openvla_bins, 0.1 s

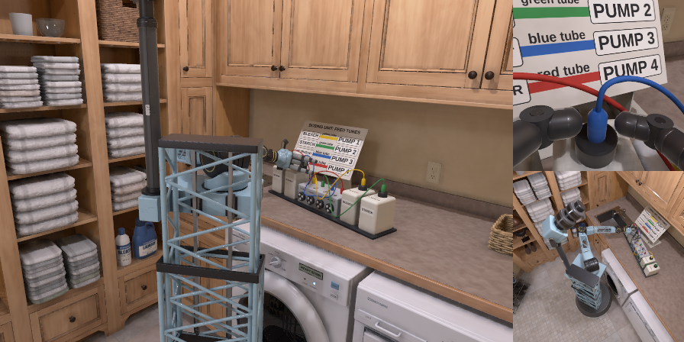R 259 -51 2077, 90 13 41, 37 26 -89, 27, tips 0 -26 158, 30 124 158, 0 24 160, -30 129 152. Base. Camera 1669, 2 -96 -27

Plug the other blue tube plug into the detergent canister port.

127 127 128 128 128 128 45 128 128 128 128 128 128 128 128 128 128 125 131 128 128 128
